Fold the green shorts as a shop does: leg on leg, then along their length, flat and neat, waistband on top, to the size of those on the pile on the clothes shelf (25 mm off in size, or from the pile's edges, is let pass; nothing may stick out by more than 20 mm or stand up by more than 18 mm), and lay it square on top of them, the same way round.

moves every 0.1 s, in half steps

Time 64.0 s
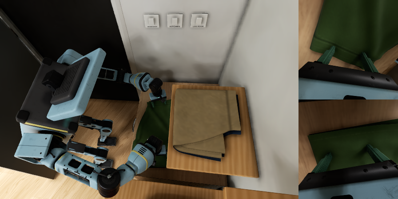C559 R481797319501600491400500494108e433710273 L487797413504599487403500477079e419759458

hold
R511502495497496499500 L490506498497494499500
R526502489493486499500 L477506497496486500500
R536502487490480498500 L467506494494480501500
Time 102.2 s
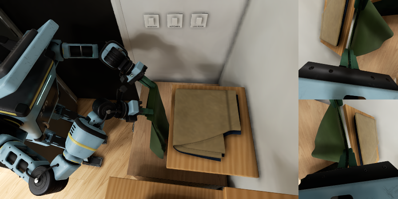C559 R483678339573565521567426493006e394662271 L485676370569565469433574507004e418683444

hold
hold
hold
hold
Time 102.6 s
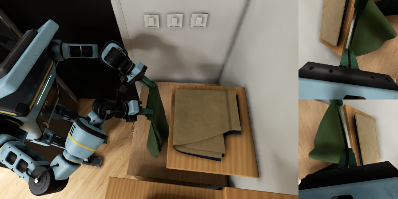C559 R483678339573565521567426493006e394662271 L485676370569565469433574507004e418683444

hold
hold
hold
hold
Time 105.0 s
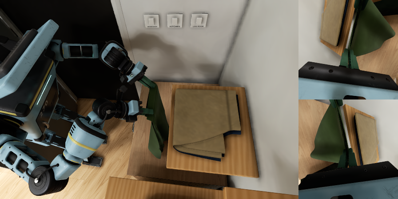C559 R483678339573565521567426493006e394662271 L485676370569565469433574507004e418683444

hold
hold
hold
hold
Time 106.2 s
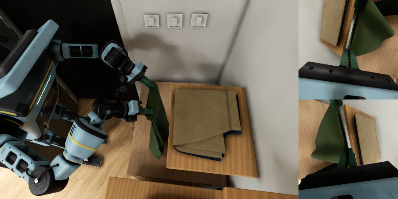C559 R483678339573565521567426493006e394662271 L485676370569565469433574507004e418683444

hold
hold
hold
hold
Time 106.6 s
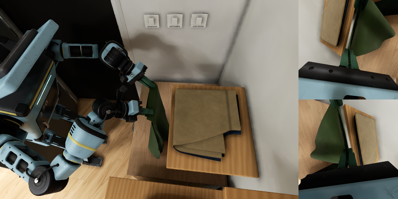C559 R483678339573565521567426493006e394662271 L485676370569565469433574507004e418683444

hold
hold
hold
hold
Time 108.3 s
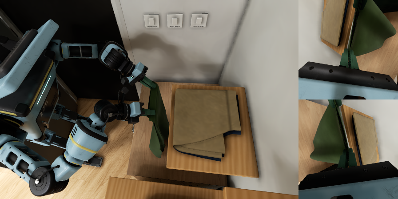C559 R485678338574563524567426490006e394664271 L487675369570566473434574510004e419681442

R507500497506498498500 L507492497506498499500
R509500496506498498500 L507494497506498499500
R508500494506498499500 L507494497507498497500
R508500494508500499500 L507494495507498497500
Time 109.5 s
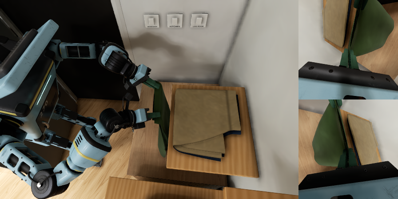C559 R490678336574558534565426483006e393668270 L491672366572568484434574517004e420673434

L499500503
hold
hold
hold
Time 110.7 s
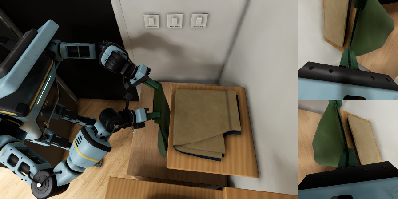C559 R490678336574558534565426483006e393668270 L491672367572567484435574516004e420673434

hold
hold
hold
hold
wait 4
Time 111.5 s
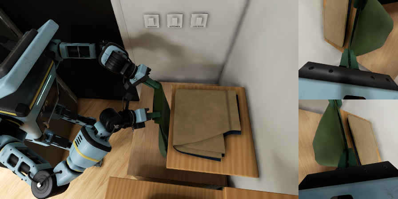C559 R490678336574558534565426483006e393668270 L491672367572567484435574516004e420673434

hold
hold
hold
hold
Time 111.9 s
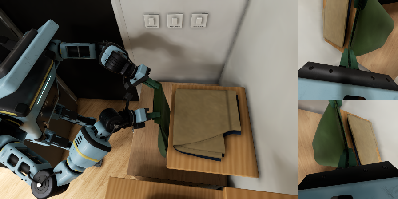C559 R490678336574558534565426483006e393668270 L491672367572567484435574516004e420673434

hold
hold
hold
R492502491503510501500 L504500489502512499500
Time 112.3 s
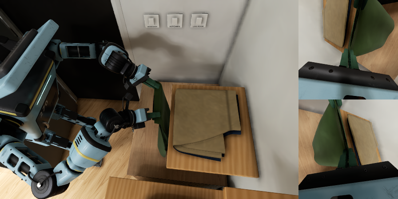C559 R490678336574558534565426483006e393668270 L491672366572567484435574516004e420673434

R484504483503520503500 L507502482503522501500
R480506483502522504500 L507502480501524502500
R478504485499522503500 L503504481501522502500
R482506488499520503500 L500506485501518502500
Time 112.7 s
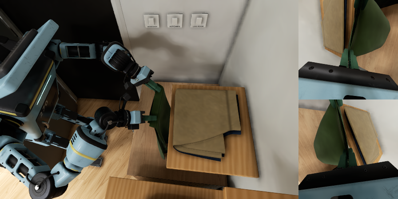C559 R486680332578559521563428471006e392668268 L492673362567569472437572529004e420673434

R483508490502516504500 L499508487501516502500
R486510493501512502500 L501510491501512502500
R488510497501508502500 L498510494501508502500
R486514502501506502500e495498493 L491514499501506502500
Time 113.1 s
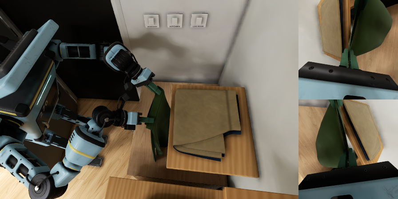C559 R483682331578561515562429466006e391668267 L492675360563570467439571534004e420674434

R481520506 L483518505
R472524510501502502500 L473526509501502502500
R462532512502502504500 L463532511502502504500
R457534512502500504500 L459534511502500504500
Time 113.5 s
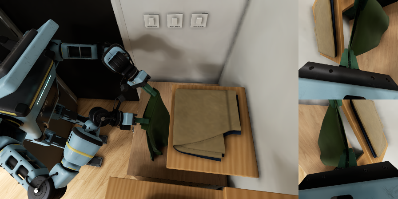C559 R477687333577562514562431464006e390670265 L487680362561571466438570535004e419679439

R455534513502500504500 L458536514502500504500
R458532514500500504500 L459534515502498504500
R461532515500498504500 L460534517500498504500
R461532517498496505500 L458534518500496504500
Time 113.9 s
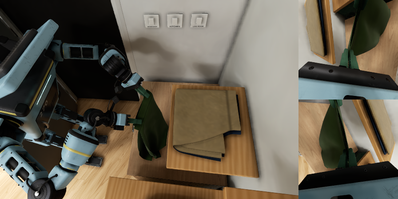C559 R467696336575565515565433465006e388674263 L476689366560573467435568534004e417687444

R461530517497494503500 L456536519498494505500
R462528518497494503500 L455534522496494506500
R460528519495494504500 L455534522495494504500
R462528518495492504500e499500498 L457534523495494504500
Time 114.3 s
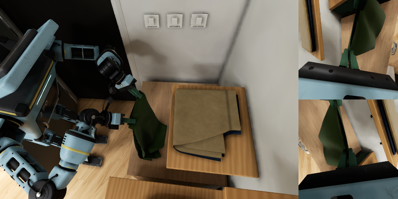C559 R458702340572567517569434471006e387677262 L466696370559574467432567529004e414694451

R463530520496492506500e499502498 L457536523496492506500
R463528520496492506500 L457536523496492506500
R465526519495492504500 L456534523495492504500
R465528519493492505500 L457536523495492504500
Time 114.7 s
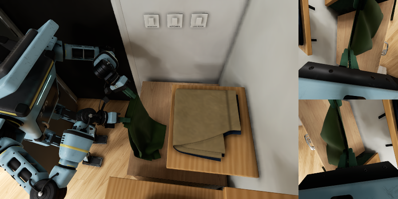C559 R451708345568570519573435477006e387678262 L457704375558575468428566522004e410702457

R467526519493492505500 L459534522496492506500
R468526518496494506500 L462532518496492506500
R468526516496494506500 L464530518496494506500
R470524515495494504500 L464530518496496506500
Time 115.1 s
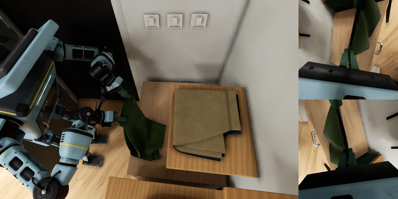C559 R444713348565573519576437483006e388680264 L450710379557576469425564517004e406707462

R470522515495494504500 L466530517498496505500
R471522514498496505500 L467528514498496505500
R474520511498498505500 L470524511498496505500
R483512507497498503500 L482516508
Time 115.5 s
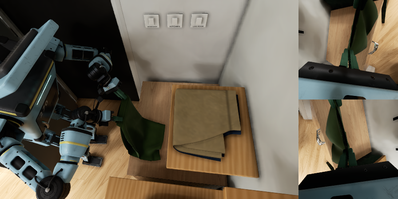C559 R438718351562576520579440486006e388682265 L442716382555577469422561513004e401712466

hold
hold
R499500498
hold
hold
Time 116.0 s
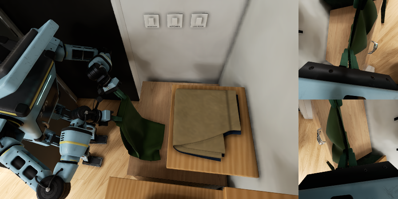C559 R437719351561577519579440487006e388683265 L442717382555578469422561513004e401712466

hold
hold
hold
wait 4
R494500502 L493500503498498501500
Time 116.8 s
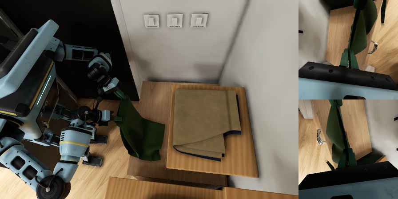C559 R437719351561577519579440487006e388683265 L442717382555578469422561513004e401712466

R487500506 L485500504
R483500507 L483500505
R483500505 L483500505
R483500505 L483500505
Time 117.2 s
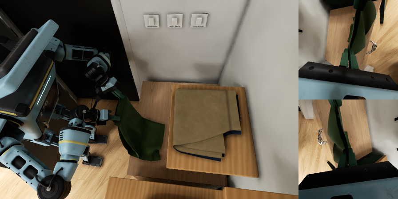C559 R435719352561577519579440487006e389683266 L439717383555577468421561512004e400713467

R483500505 L483500505
R483500505 L485500506
R483500505e503496501 L483500505
R483500505e503494501 L483500505e496498511
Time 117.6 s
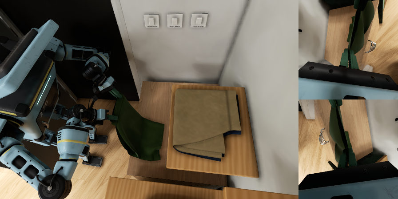C559 R431719354561577519579440487006e389683266 L435717384555577468421561512004e399714468

R483498505 L483500505e496498511
R483500505499498498500 L485500504e497502508
R485502504 L485502504500500500500
R491500504500500500500
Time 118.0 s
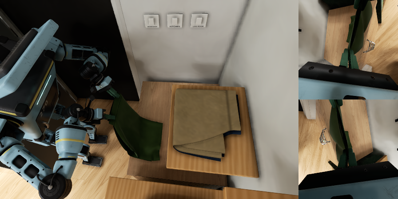C559 R427719355562576520578439488006e389684267 L431717385555577468422561512004e398714470

L496500502
hold
hold
hold
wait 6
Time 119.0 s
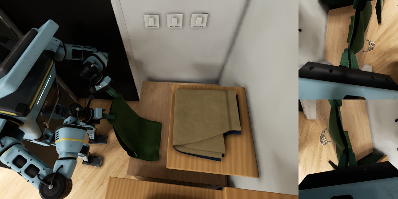C559 R427719355562576519579439488006e390684267 L431717386555577468422561512004e398714470

R514494498 L516494497499500498500
R528492494501500497500 L533490495
R536490493 L538488492499500498500
R536490493 L536488493
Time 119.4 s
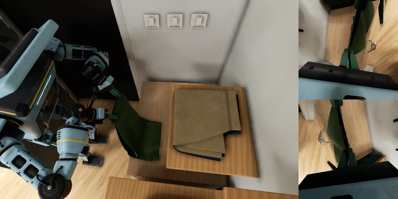C559 R432718354563575520578439487006e389683267 L436716385556577468422562512004e400712469

R534486494500502500500 L536486493501502497500
R534486494 L536486493
R534486494501500497500 L534486494
R534486492501500497500 L534486494
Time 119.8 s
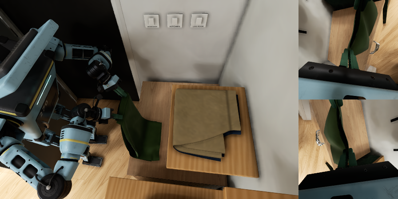C559 R440715353563575519577438487006e390681267 L444713383556576468423562513004e402710467

R532484493 L534484494501500497500
R533482495502502499500 L534480494
R530480494 L533478495
R530478494 L530478494500502500500
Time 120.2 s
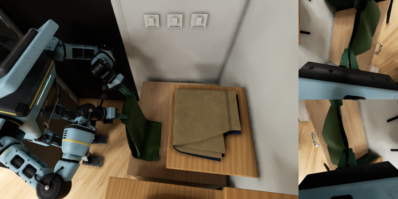C559 R447712351564574519577438485006e390679267 L452709382557576468424563514004e405706464

R528474494501500497500e504478500 L526474495
R524470494e504476500 L524470496501500497500
R519468494 L522468495501500497500
R515466496500502500500 L517466495
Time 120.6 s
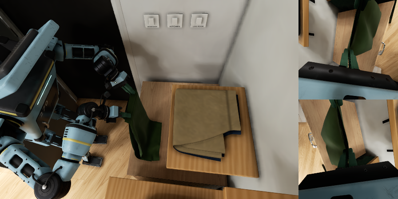C559 R452706350565574520576437485006e391675267 L457703381557575468424564515004e409702462

R512464497502502499500 L512464497
R507464497 L508462499501502497500
R503462497 L506462498
R501462497499500498500 L502464499
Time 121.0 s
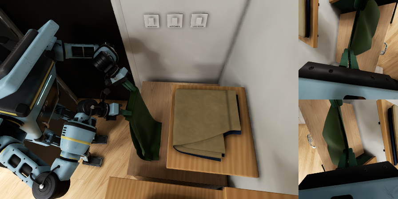C559 R454698349565573520576437484006e392671268 L459695380558575468425564516004e412698459

R500478500 L500476500
R500492500
hold
hold
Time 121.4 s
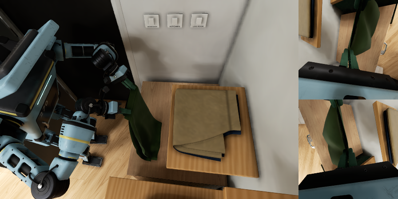C559 R454695349565573519576437484006e392670268 L459692380558575468425564516004e412696459

hold
hold
hold
hold
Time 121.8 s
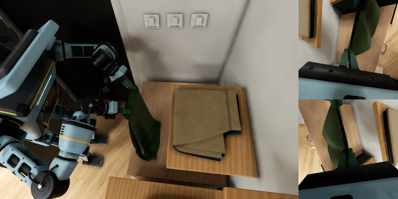C559 R454695349566573519576436484006e392670268 L459692380558575468425565516004e412696459

hold
hold
hold
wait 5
R494500501502502499500 L494500501
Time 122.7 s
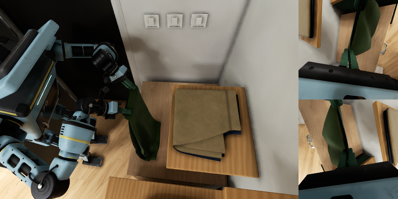C559 R454695349566573519575436484006e392670268 L459692380558575468425564516004e412696459

R486500504 L488502503503500501500
R482502503 L484504503
R482504503 L480504504
R478508505 L478510505
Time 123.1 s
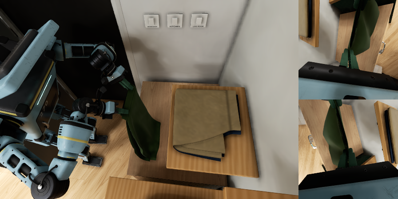C559 R451696350566573519575436483006e392671267 L455693381558575469425564517004e412696459

R475514507 L475516507
R470524506 L468524507499500503500
R466532508499498503500 L465532509
R465540511 L463542509500498504500
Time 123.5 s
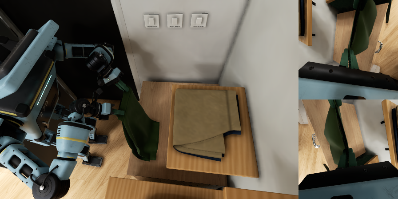C559 R444702352565573520576437483006e391673267 L448699382557576468424563516004e409700462

R465544511500498504500 L463546509500496504500
R470548511500496504500e496518502 L467548510500496504500
R475548508500496504500 L473550509500498504500
R483546507500498504500 L482548508500498504500
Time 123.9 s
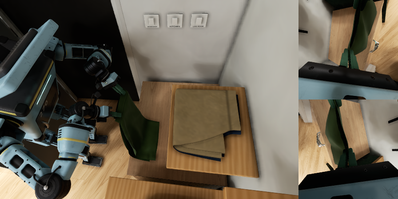C559 R438712354562575521578439485006e390678267 L442710384555578469422561514004e404707466

R492546506498498505500 L489546505500498504500
R500540504500496504500 L497542503500498504500
R501540502500496504500 L499542503500496504500
R503540501500498504500 L499540503501496506500
